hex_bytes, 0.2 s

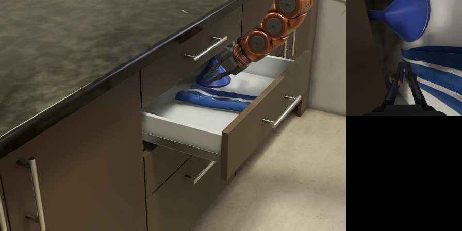R 99 716 1582, -64 67 38, 57 75 -34, 4. Camera 779, -1 47 88, 100 2 0

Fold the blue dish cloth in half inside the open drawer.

7F68087D77CC7F1790ECC
